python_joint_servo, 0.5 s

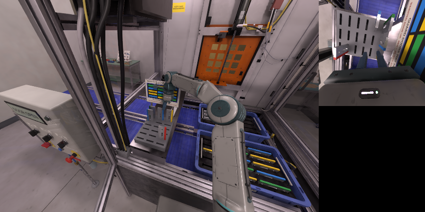R joints -1 45 51 64 -25 78 121, 604 314 1171, -1 19 -98, 97 22 3, 27. Torso joints 586. Base. Head 16 35. Camera 8 175 1615, 78 23 -58, 28 -96 0
arm.servo_j([-0.021, 0.786, 0.886, 1.108, -0.436, 1.358, 2.113])
arm.gripper.move(0.027)
torso.move(0.586)
base.move(0.000, 0.000, 0.000)
head.move(0.280, 0.619)

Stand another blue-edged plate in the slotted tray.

arm.servo_j([-0.306, 0.946, 0.796, 0.805, -0.437, 1.353, 2.444])
head.move(0.279, 0.619)
